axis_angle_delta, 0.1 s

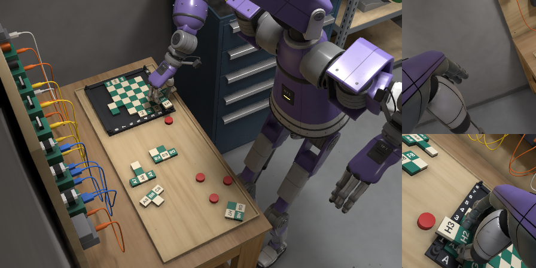R 263 -372 65, 2 1 -100, 100 -7 2, 23, tips 15 28 124, 23 65 125, 6 65 125, -10 42 56. L 301 385 433, 0 0 -100, -100 0 0, 96, tips 15 12 123, 21 -106 124, 4 -106 125, -13 -107 122. Base. Camera 914 570 1260, -42 -47 -77, -76 65 2

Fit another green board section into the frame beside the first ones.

right position: -0.4 -3.5 0.0; rotation: 0.00 0.00 -1.00 17.5; gripper: 0.8; thumb: 0.1 1.3 -0.3; index: -0.1 -0.7 -0.2; middle: 0.0 -0.7 -0.2; ring: 0.0 0.0 0.0
left position: 0.0 0.0 0.0
